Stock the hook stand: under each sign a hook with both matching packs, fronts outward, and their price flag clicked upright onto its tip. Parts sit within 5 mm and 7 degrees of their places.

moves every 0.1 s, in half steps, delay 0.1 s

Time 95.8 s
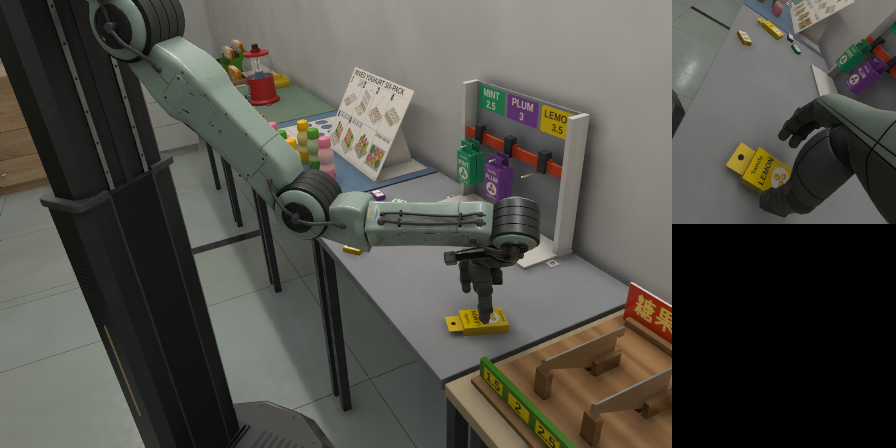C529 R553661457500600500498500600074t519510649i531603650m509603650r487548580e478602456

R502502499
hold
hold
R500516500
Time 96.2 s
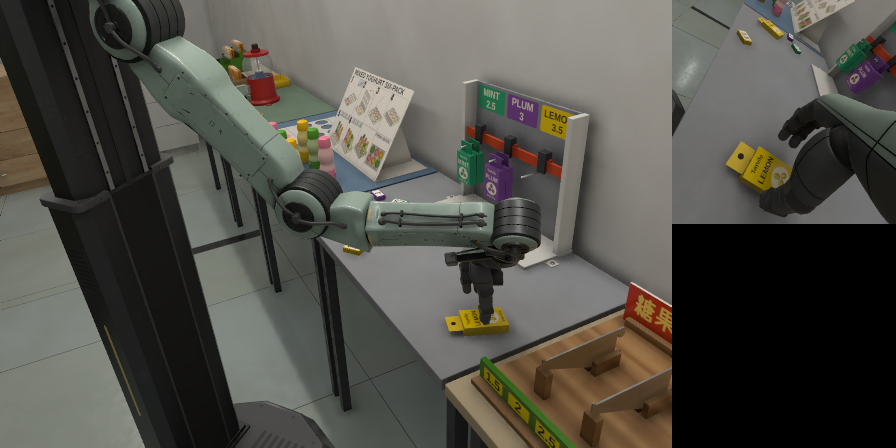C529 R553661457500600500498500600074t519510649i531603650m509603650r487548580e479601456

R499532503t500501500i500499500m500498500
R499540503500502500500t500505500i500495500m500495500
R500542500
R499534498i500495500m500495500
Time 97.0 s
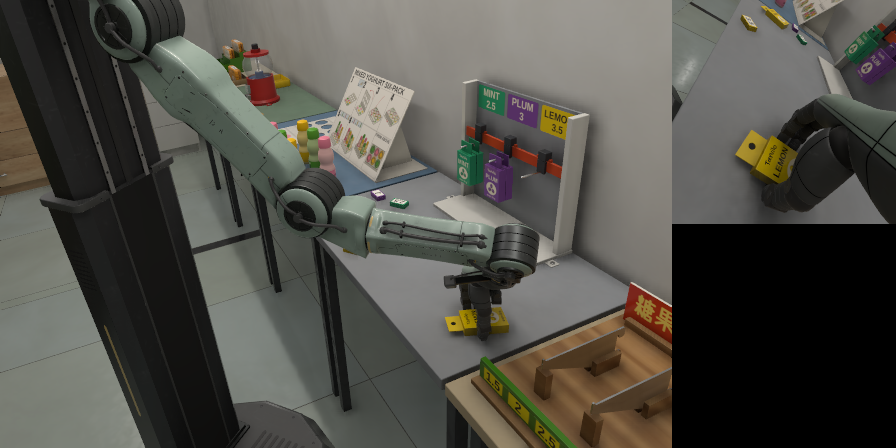C529 R553672457500600500499500600059t520516649i531594650m508594650r487548580e479601456

Rt500504500i500495500m500494500
Rt500504500i500495500m500494500
Rt500500499i500499500m500499500
R500496500t500505499i500499500m500498499
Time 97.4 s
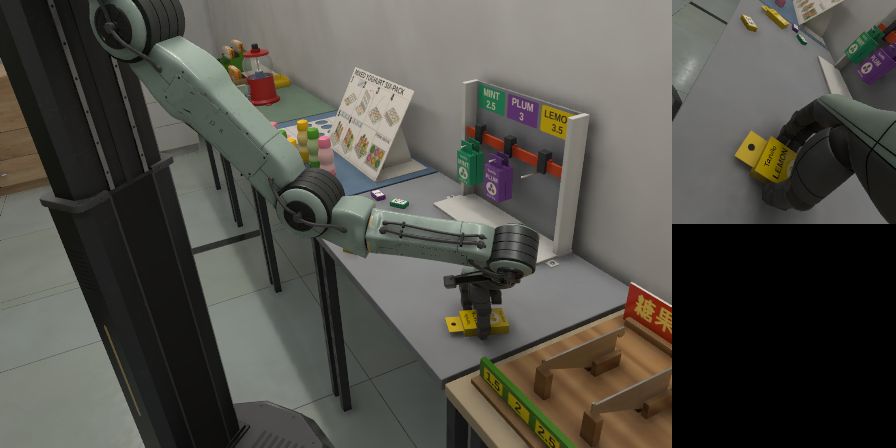C529 R553672457500600500499500600053t520517649i531589650m508589651r487548580e479601456

R500478500t500510499i499497499m500497498r500501497
R502460504497498499500t500512499i499496499m500495498r500500496
R508460514488486497500
R513470529473474494500i500494499m499494499r500500497
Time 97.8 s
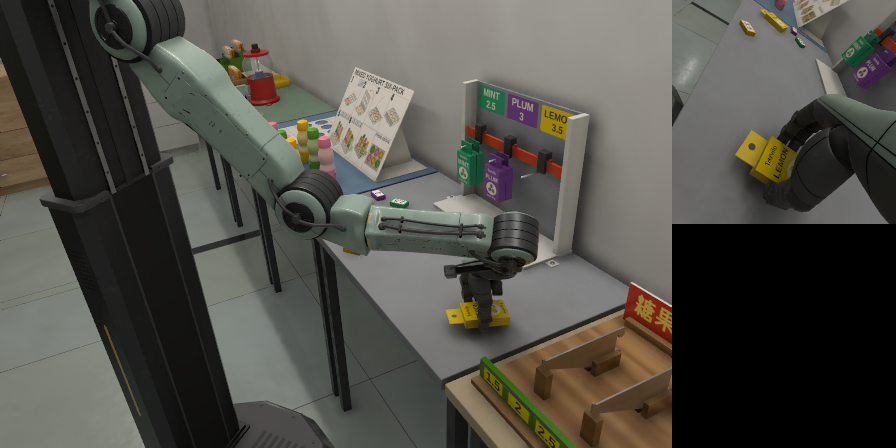C529 R554666458501600496494504600051t519519649i530589650m509589650r487548576e479602458

R519480542462464493500r500500497
R521486548457458491500t501511499r500500497
R521488548456458489500r500501497
R520490546454458490500r500501497
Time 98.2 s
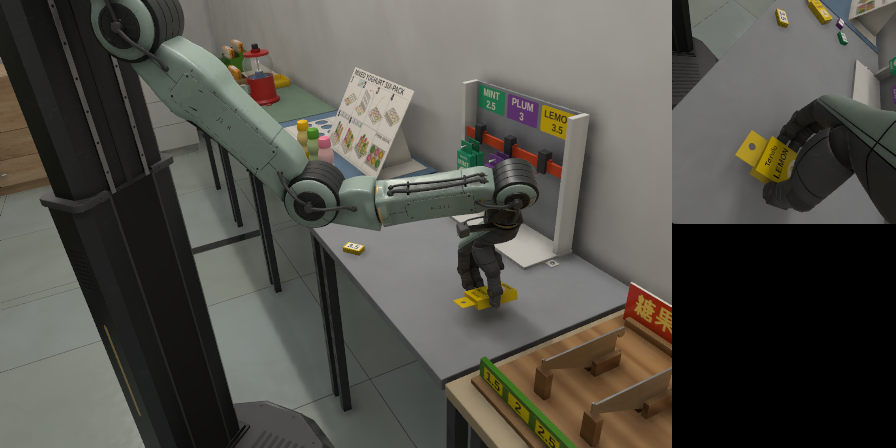C529 R559662466514593467467536587051t520519649i531589650m508589650r487549572e481603471

R518490545454458490500
R518490545455456487500r500501497
R517490543455456487500
R515492544454458490500
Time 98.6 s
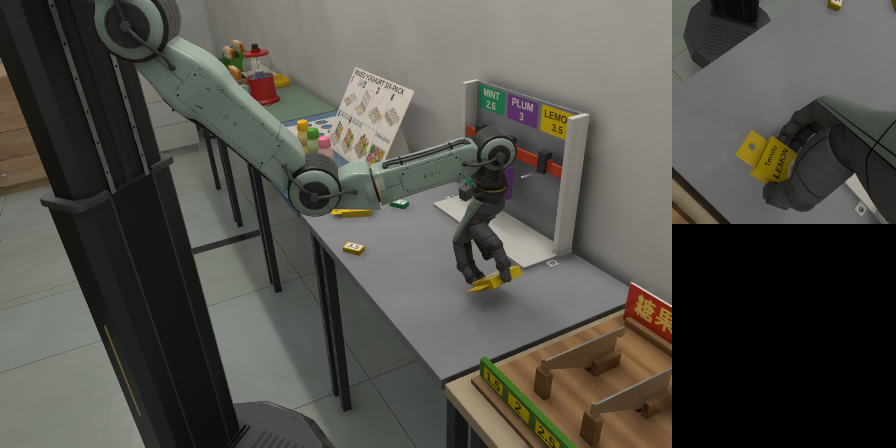C529 R564659475537575445447565554051t520519649i531589650m508589650r487550569e478605485

R514492542454458490500r500502499
R513492540456456489500
R515492539456456489500
R514492537453458488500
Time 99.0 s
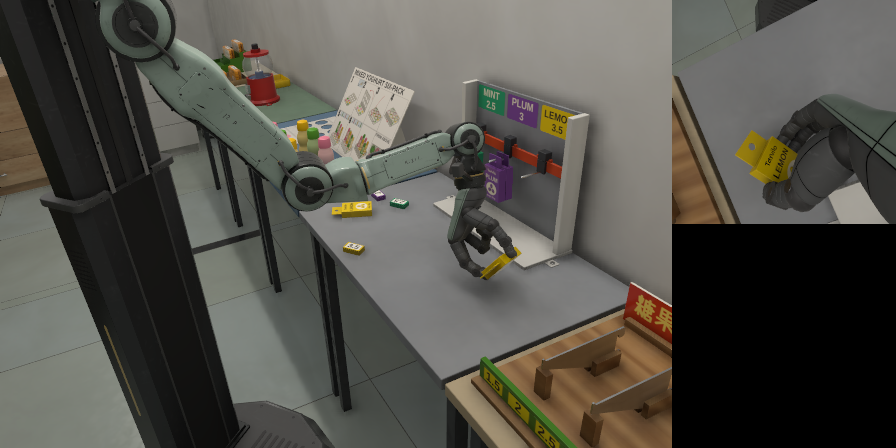C529 R569656483561551439442581509051t520519649i531589650m508589650r487552568e472608495

R512492536453458488500
R514490536456456489500
R514490536456456489500
R513490534456456489500
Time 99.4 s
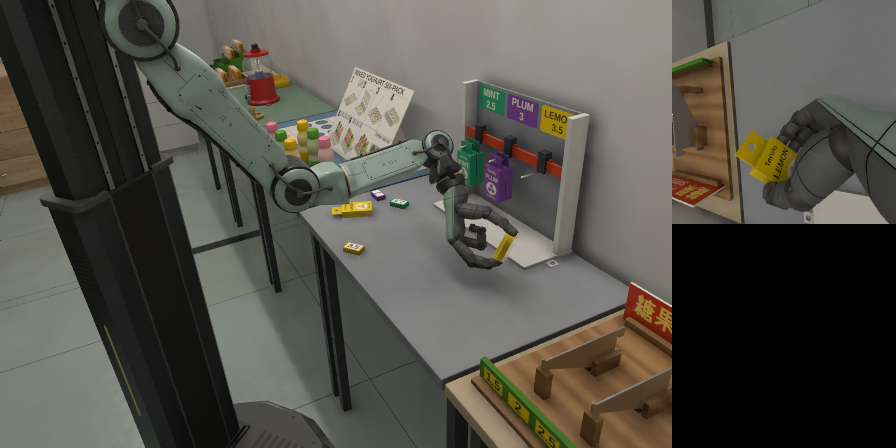C529 R573652492583525451454580463051t520519649i531589650m508589650r487552568e464612500

R512492532454458490500
R515490533454458490500
R516488532454456490500
R516488530454456490500
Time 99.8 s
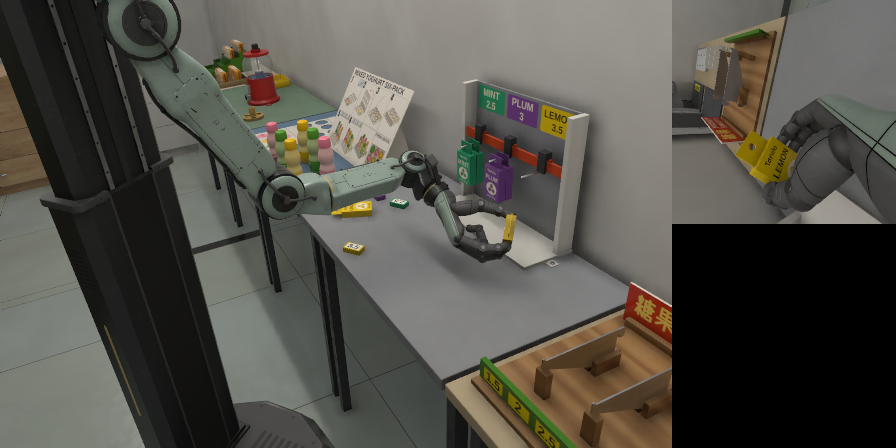C529 R577649501597505476478562425051t520519649i531589650m508589650r487552568e455616500

R516486530457456491500
R516486530457456491500
R517484529454456490500
R517484529455458492500
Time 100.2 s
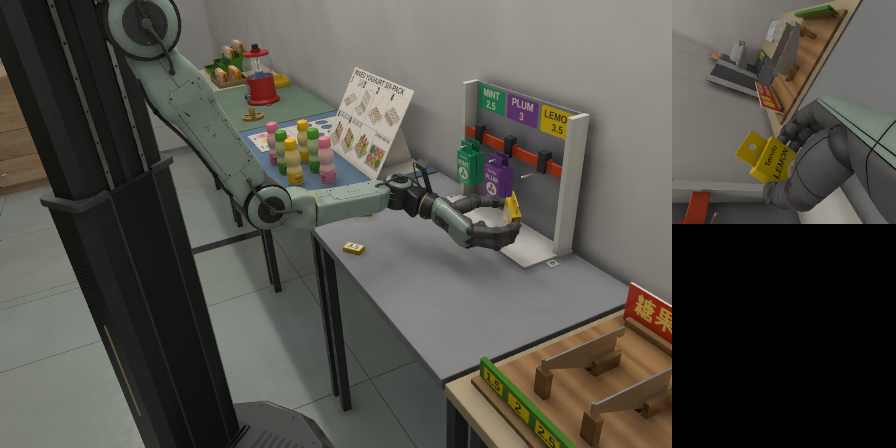C529 R582645510599496510510532406051t520519649i531589650m508589650r487552568e449619496

R517484528457462493500
R515486524464466492500
R512488517472474495500
R509492511479480498500
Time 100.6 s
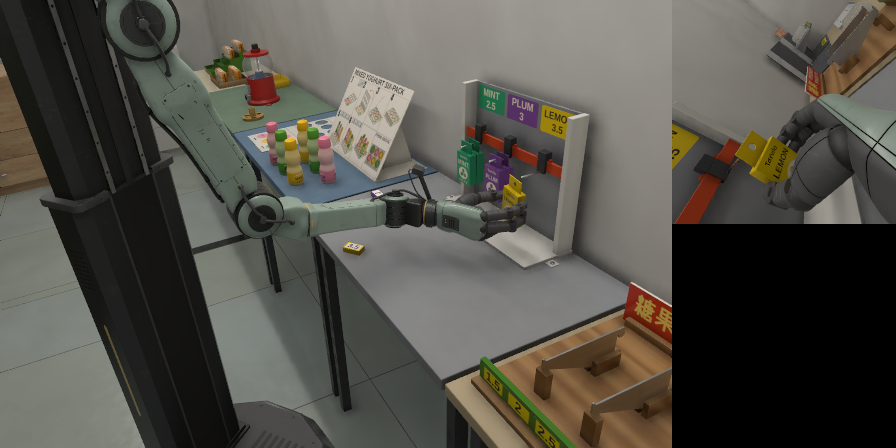C529 R585642517593498536536504407051t520519649i531589650m508589650r487552568e446620492

R504496505
R500498500497498499500
hold
R501500497502500499500
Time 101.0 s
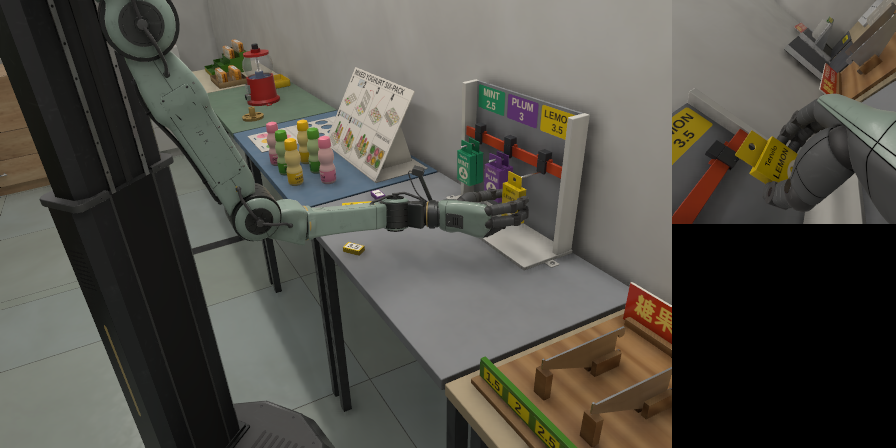C529 R585641518592500540540499408051t520519649i531589650m508589650r487552568e445621491

hold
hold
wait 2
R500498500
R500496500
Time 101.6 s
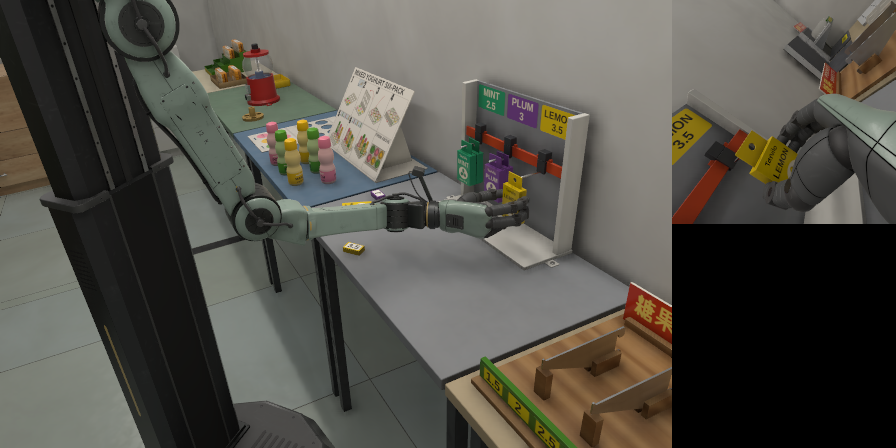C529 R585641518592499540540500408051t520519649i531589650m508589650r487552568e445621491

hold
hold
hold
R508500503499500503500
R516500506497502503500
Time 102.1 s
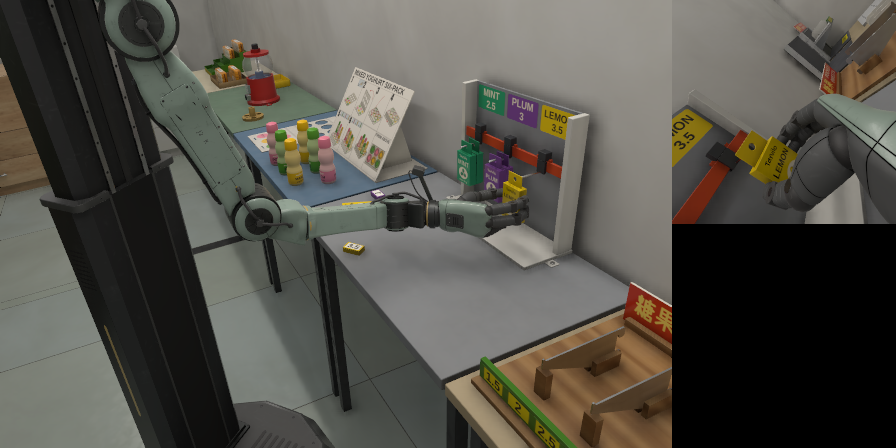C529 R585641518592500540540500408051t520519649i531589650m508589650r487552568e446621491

R518500507t500511499m501494499
R519500509
R524498509
R527500512501500502500
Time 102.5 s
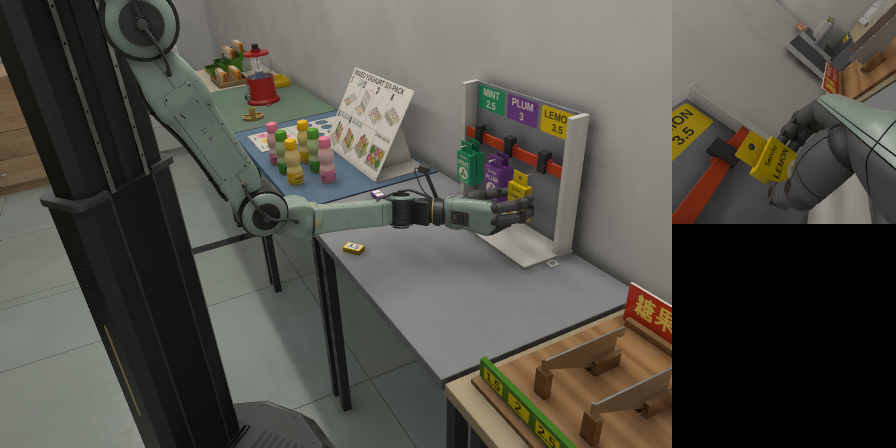C529 R590641520592501539539499408051t519519649i531589650m509589650r487552568e451618494

R532500514
R535500515
R526502510
R513504505
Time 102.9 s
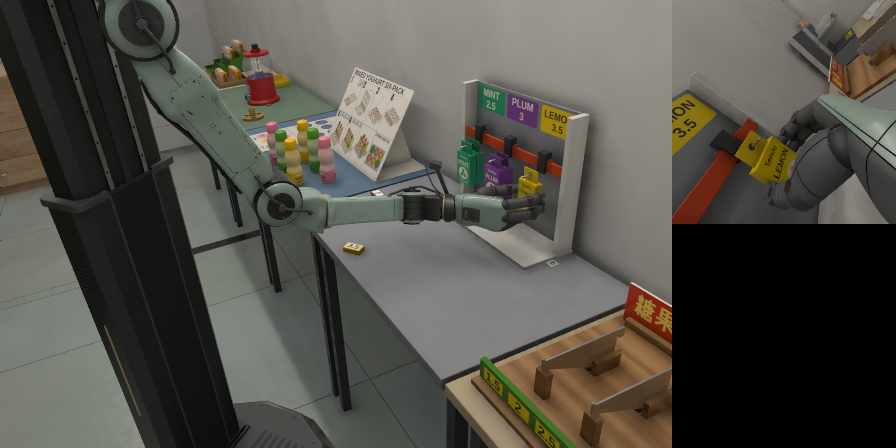C529 R597641523592501539539500408051t519519649i531589650m509589650r487552568e459615497

hold
R500500500
hold
hold
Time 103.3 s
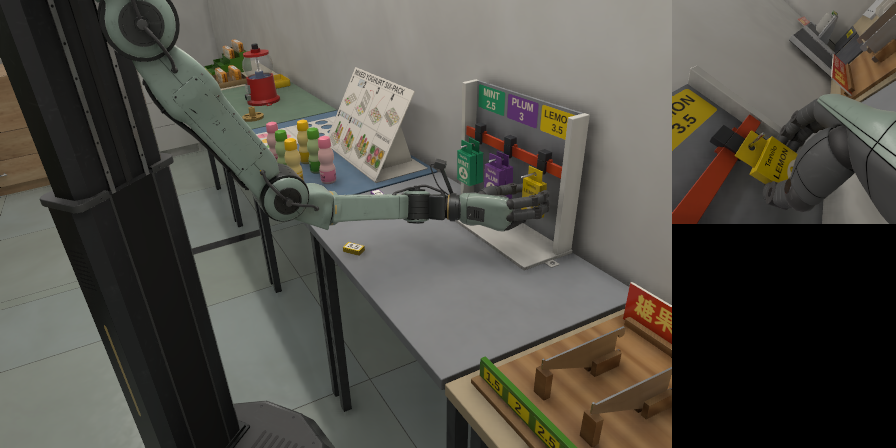C529 R598641523592501539539500408051t519519649i531589650m509589650r487552568e460614497

hold
R500502500t501508499i499496500m499496499
Rt500503500i500499500m500498500
R500502500t500499500i500501500m500501500
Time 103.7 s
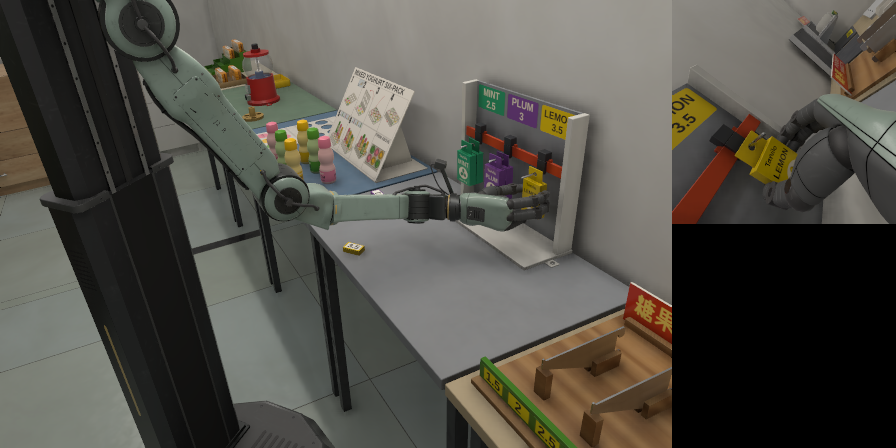C529 R598642523592502539539500408051t519518649i531589650m509589650r487552568e460614498

hold
Rt500499500i500501500m500501500
Ri500501500m500501500
Rt499497500i500503500m500503500
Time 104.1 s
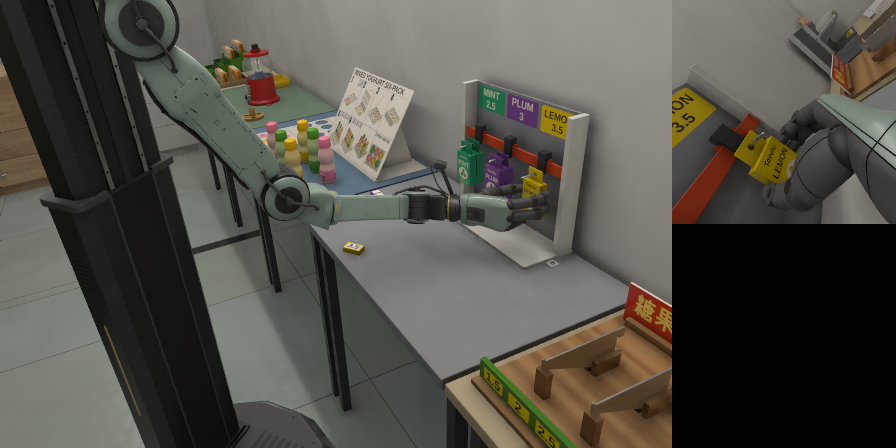C529 R598642523592502539539500408055t520516649i531590650m509591650r487552568e460614498

Rt499494500i500507500m500508500r500499503
Rt500496500r500499506
Rt500499500r500499506
R497498499t500502500i500502500m499501499r500499506
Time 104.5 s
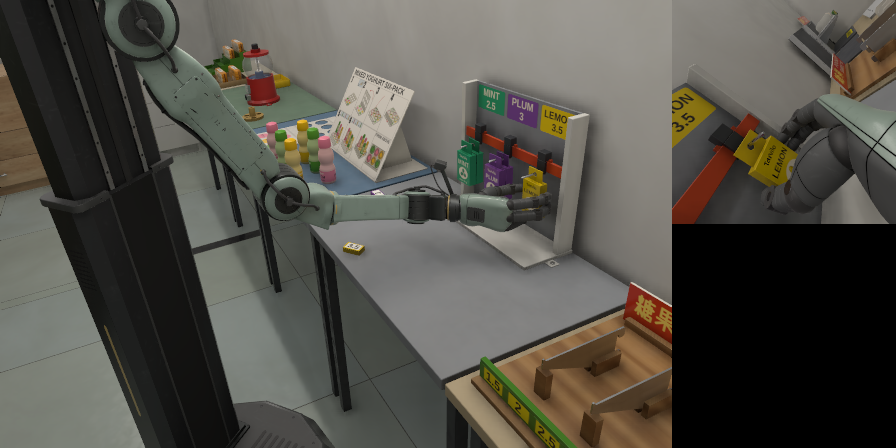C529 R598642523592502539539500408066t519512649i531597650m509598650r487551572e460614498

R481498491t500498500i500505500m499504499r500498505
R460500485502500499500t500496500i500506500m499505500r500498505
R447504489509506500500m500504500
R439506501520514500500
